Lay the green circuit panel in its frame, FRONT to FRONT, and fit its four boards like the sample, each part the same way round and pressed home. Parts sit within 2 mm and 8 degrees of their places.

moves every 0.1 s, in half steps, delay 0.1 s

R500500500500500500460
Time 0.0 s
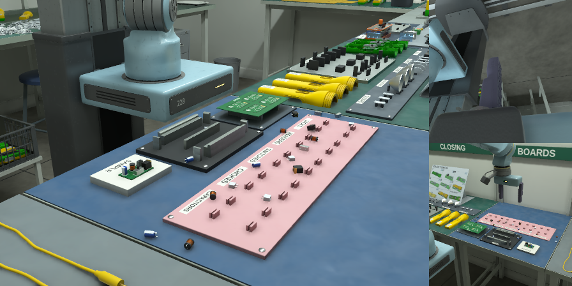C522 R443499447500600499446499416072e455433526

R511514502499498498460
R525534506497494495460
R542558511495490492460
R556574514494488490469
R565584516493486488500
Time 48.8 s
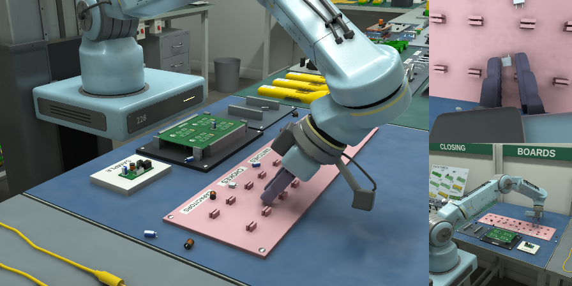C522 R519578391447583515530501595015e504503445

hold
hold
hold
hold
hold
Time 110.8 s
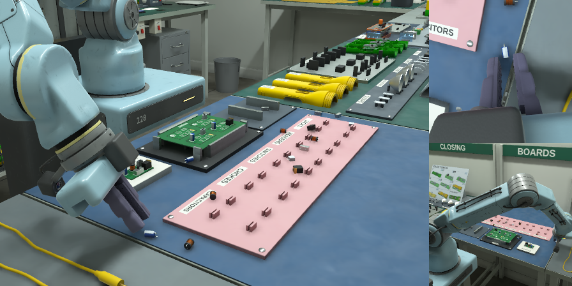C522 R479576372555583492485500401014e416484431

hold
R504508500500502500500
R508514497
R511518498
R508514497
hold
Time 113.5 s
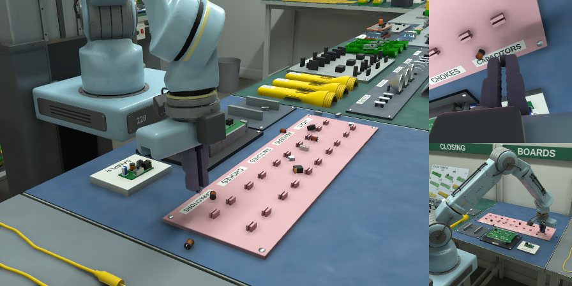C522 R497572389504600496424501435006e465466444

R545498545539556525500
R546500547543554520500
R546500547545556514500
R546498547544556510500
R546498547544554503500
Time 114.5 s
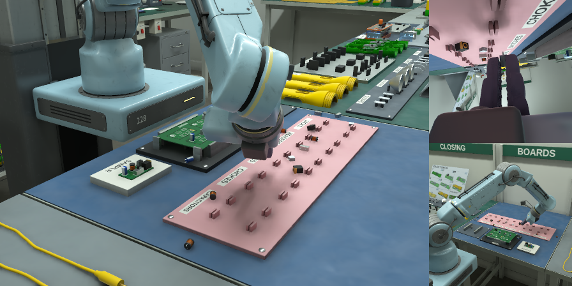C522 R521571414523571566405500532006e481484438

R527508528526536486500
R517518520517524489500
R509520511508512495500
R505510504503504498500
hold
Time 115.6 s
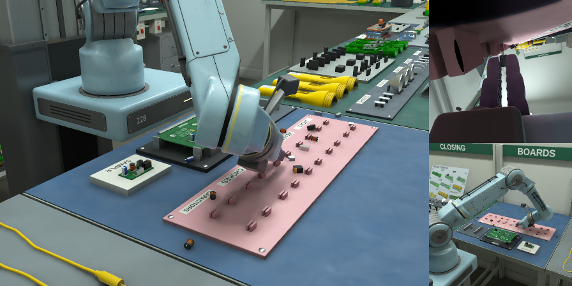C522 R526575420542557571414499552006e478488435

R500500500
hold
hold
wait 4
R502500499499502498500
hold
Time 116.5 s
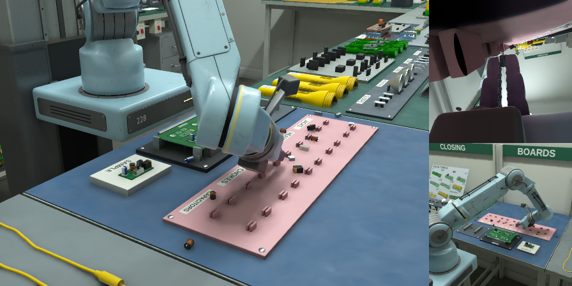C522 R526575420542557571414499552006e478488435

R500504500
R500506500
R500500500
hold
hold
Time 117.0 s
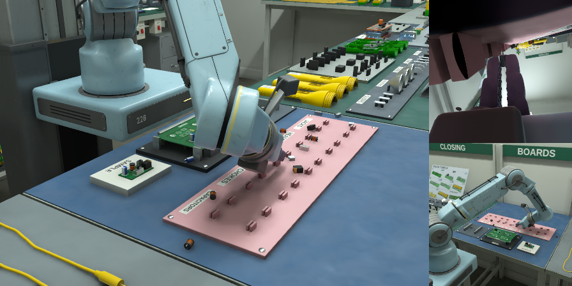C522 R527575420543556570415500552006e478488434

hold
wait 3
R500500500502500499500
hold
hold
R498502501
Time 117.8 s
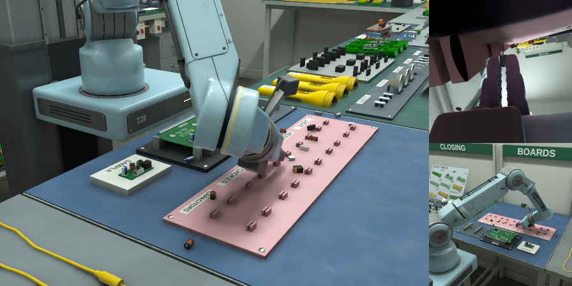C522 R527575420544556570415500552006e478488434

R498504501
R500506500
hold
R500500500
hold
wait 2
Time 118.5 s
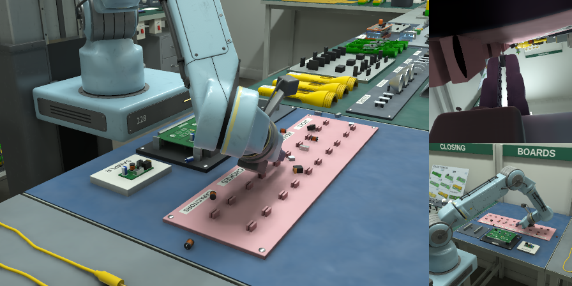C522 R526575420543556570415500552006e478488434

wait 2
R500500500498500497500
R500500500494500490500
R500500500494502490500
R500500500497502495500
R500500500499500498500
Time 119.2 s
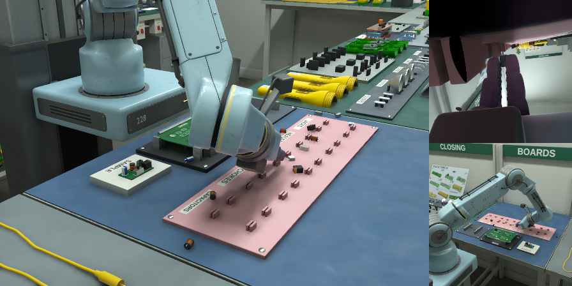C522 R526575420547556568415506553006e477487434

hold
R500502500
R500506500
hold
hold
hold
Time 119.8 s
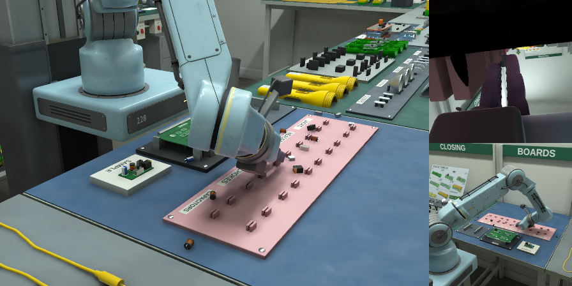C522 R527576420547556568415507553006e477488434

R502500499500500500510
R503500498500500500506
hold
hold
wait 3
R500494500491496508500
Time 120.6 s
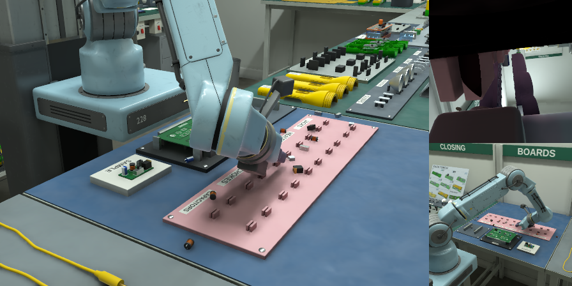C522 R527576420547556568415507553012e477488434

R500488500477494517500
R501484502465490527500
R500484500458484534500
R501488502456464528500
R499496503459444521500
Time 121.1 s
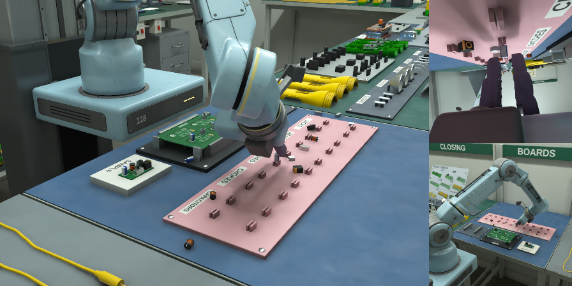C522 R527573420531577556411503545012e484478444

R499502503463430512500
R502502503467424504500
R500502504468422499500
R500504504468422494500
R500502507470422490500
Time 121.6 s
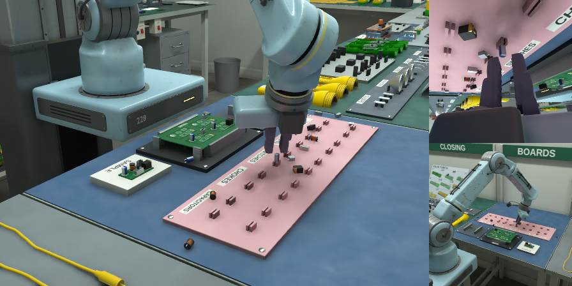C522 R527573420496595532402501483012e494472456

R499502506471422488500
R499502503476430484500
R500504504480440484500
R499510503487456487500
R499516503492470491500
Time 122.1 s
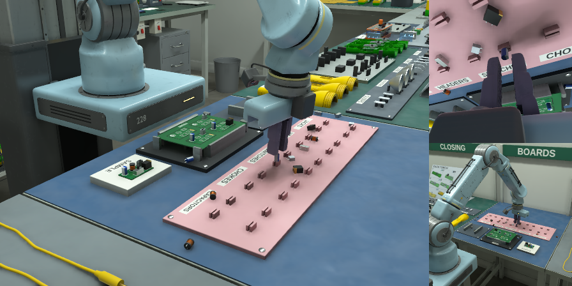C522 R527574422496600504434500424012e491464462

R500512500497484495500
hold
R500500500
hold
R500502500500500500500
R499504498499496498500
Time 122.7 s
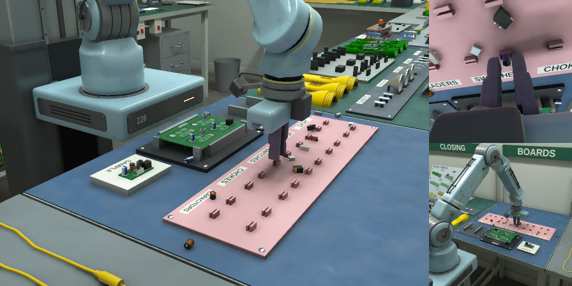C522 R527576422501600500446500416012e489464461

R497506499499494498500
R497504499500496500500
hold
hold
R500500500500500500488
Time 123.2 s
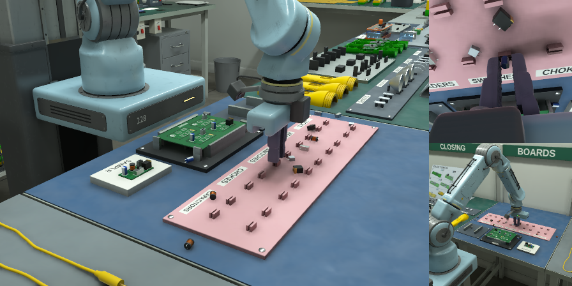C522 R527577422501600499449500414012e489464460

hold
hold
hold
hold
hold
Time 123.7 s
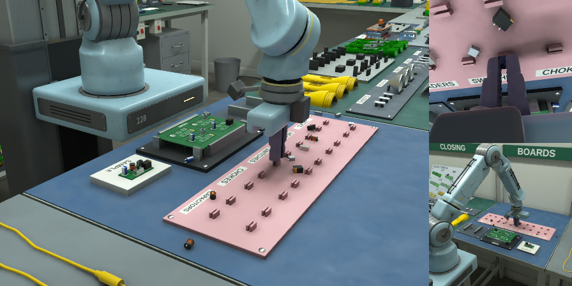C522 R527577422501600499449500414006e489464460

hold
hold
R500490500
R498480501
R488464510
R473454524
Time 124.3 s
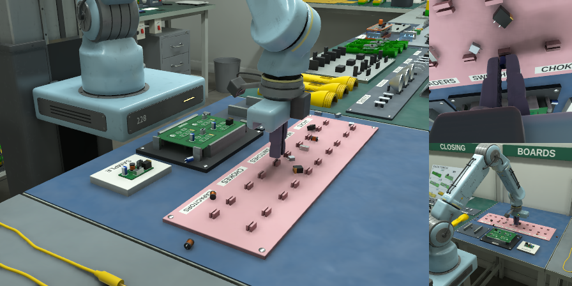C522 R527575422501600499449500414006e488463461

R452458547500502500500
R435472565
R423484573
R419492575500502500500
R420498576
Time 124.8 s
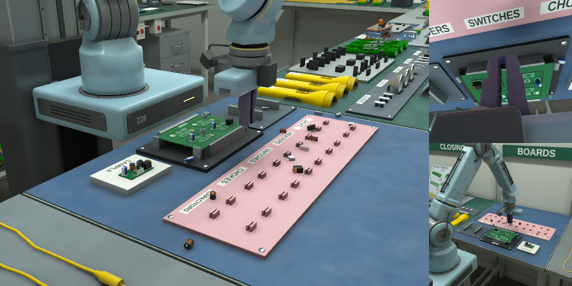C522 R513566435501600499448500415006e478450471

R424500574503502501500
R435510562503502501500
R445520551
R468528532500502500500
R487530513
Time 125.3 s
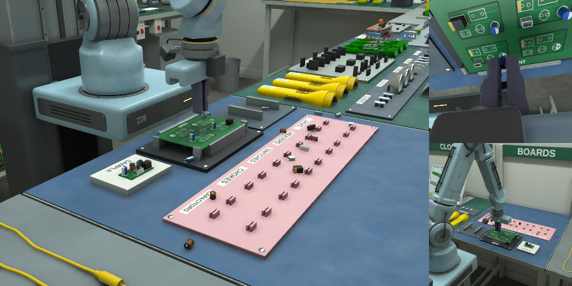C522 R493568452501600500446501416006e470443479

R498522504
hold
hold
hold
hold
R500502500498498501500
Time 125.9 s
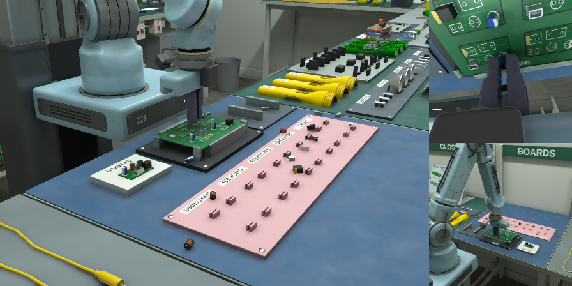C522 R492572454501600500446500416006e472445476

R500504500
R500506500
R499506498
R500508500
R500506500
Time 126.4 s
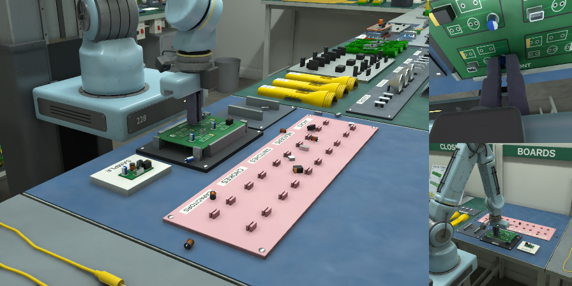C522 R492574454501600499446500416006e473446476

R500506500
R500506500
hold
R500500500
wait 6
R501500502500500500510
R501500502500500500505
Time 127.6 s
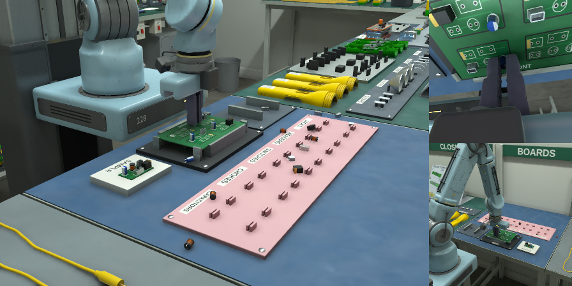C522 R492574454501600499446500416006e473446475

hold
hold
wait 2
R500490500
R506478501500502500504
R527472505500512500500
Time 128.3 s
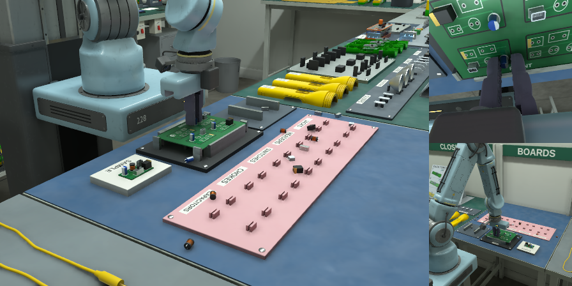C522 R492573454501600499446500416011e473445476

R553474509500524500500
R582486514500536500500
R602498516500546500500
R614506515501552502500
R616508514500554500500
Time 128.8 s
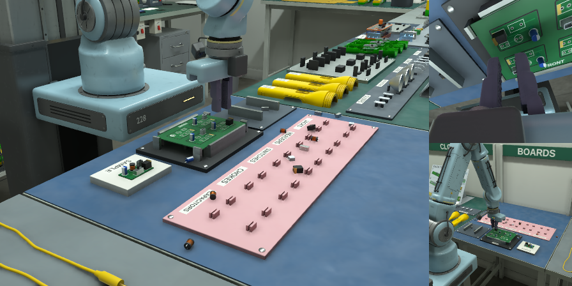C522 R508568458501600499427500432015e481445485

R616508514500554500500
R614508515502552499500
R614508515502552499500
R616510514499554498500
R617510516499552498500
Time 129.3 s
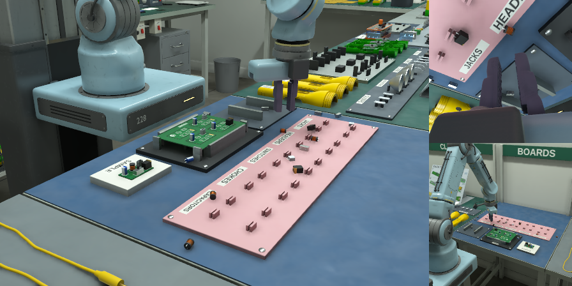C522 R539570462500600500403500475015e500454494

R607510515500550500500
R593510512500544500500
R580514511500536500500
R556518507501526497500
R535522504501516497500
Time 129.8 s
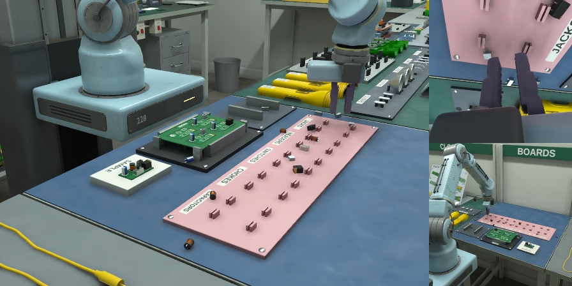C522 R566573467500600500402500518015e517468503

R517514501500508500500
R506506501
hold
hold
R497508499499502498500
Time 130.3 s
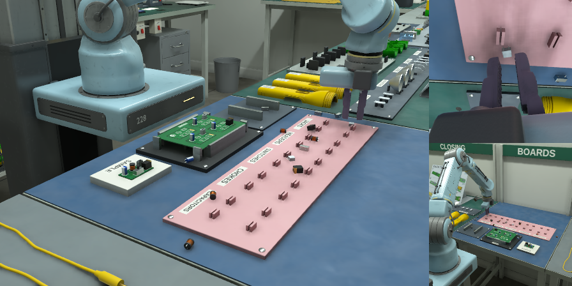C522 R571576468500600500404500526015e521472504

R496514498499504498500
R497516499
R499514498
R498510501
hold
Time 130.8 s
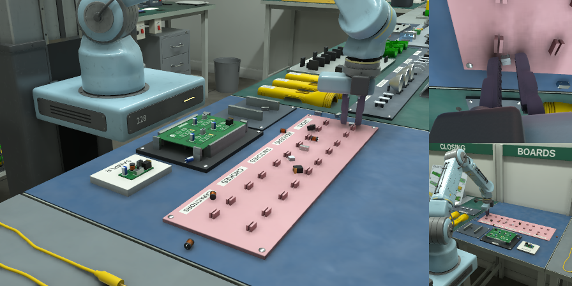C522 R571579467501600499404501528015e521474503

hold
R500500500500500500485
hold
hold
hold
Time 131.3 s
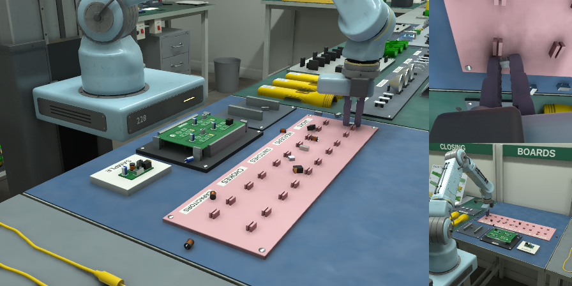C522 R571579467501600500404501528009e522474503

hold
hold
hold
hold
R500490500
R499482498500498500500
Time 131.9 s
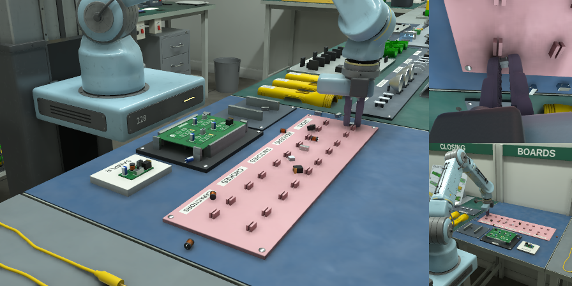C522 R571579467501600500404501528008e522474503

R493474493500482500500
R483474485500462500500
R473480477500442500500
R467490471500428500500
R466496469500422500500
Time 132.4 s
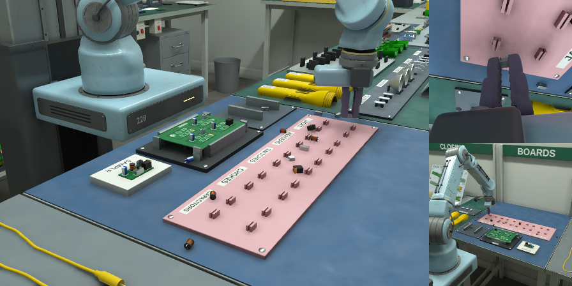C522 R567574464501600500400501503008e517469499

R465500470500422500500
R466504469500422500500
R466508469500426500500
R470510474500434500500
R476514480500444500500
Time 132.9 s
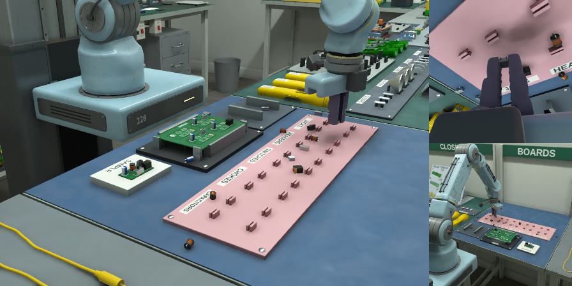C522 R558574456501600500423501436008e509465486

R485522488500464500500
R493528493500480500500
R495520496
R497506499500498500510
R500500500500500500506
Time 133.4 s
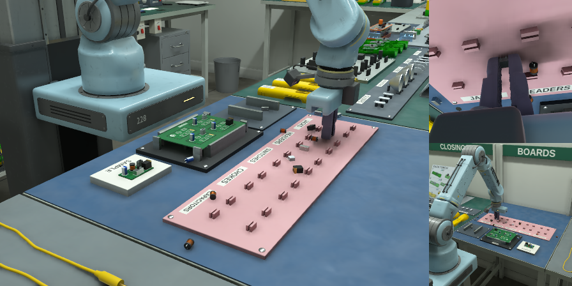C522 R555579452501600500446501416008e507467479

hold
R500500500
hold
hold
hold
R501496502494500490500
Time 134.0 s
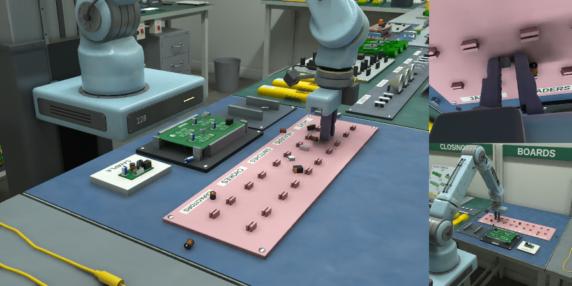C522 R555579452501600500446501416015e507467479

R502494503486500478500
R502494503479500471500
R503496501475500464500
R501496502474500459500
R500494500474502459500
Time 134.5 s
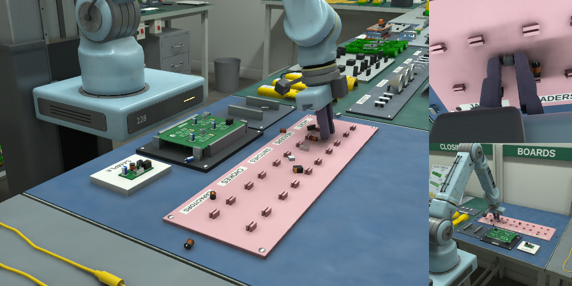C522 R555578453526595484446501416015e504462483

R502496499476502466500
R502496499480500472500
R500498500489500483500
R500498500496500493500
hold
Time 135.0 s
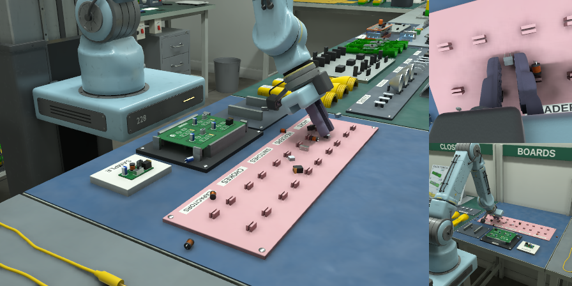C522 R555577453548583470446501416015e503460485

hold
R499504498500498500500
R498508497
R498508497501498502500
hold
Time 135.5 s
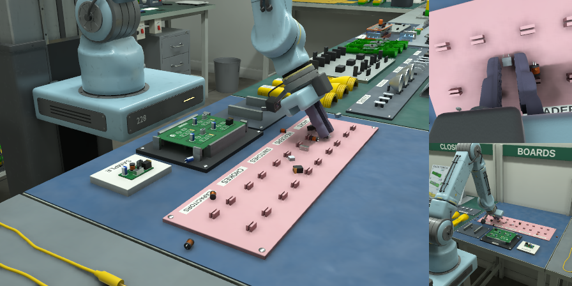C522 R555578452548582470447501415015e504461484

hold
hold
R500500500500500500485
hold
hold
hold
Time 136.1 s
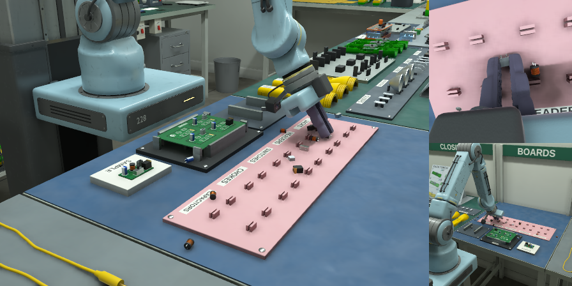C522 R555578452548583471447501415009e504461484

hold
hold
hold
hold
R500492500
R499482498501500502500
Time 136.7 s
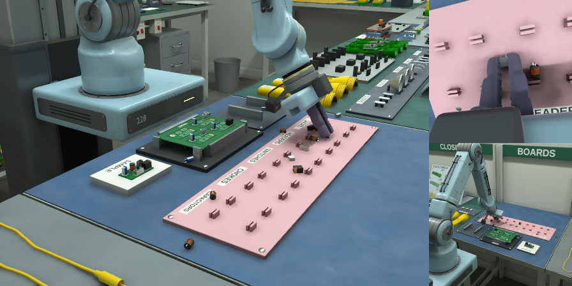C522 R555578452548583471447501415008e504461484

R491474489509500514500
R482472478517500527500
R474480469522500535500
R471488469525500539500
R471494469526500541500
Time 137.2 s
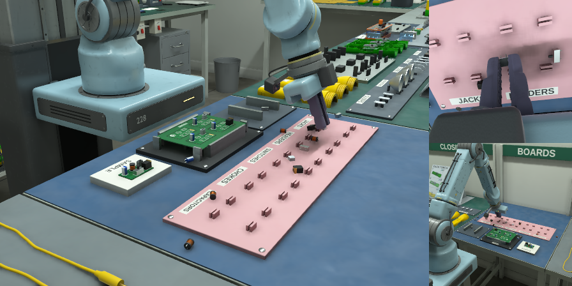C522 R550573447530594481447500415008e497457481

R470496467527500542500
R470498467527500542500
R468500468528500541500
R468500468529502543500
R470500467528502544500
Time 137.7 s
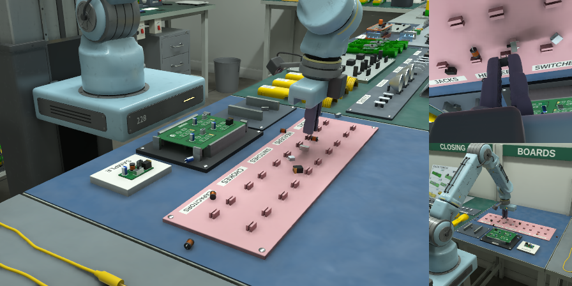C522 R542572438492599506447500415008e498463471

R469500465528500544500
R467500466528500544500
R468502468528502544500
R470502472526502541500
R470502472526500541500
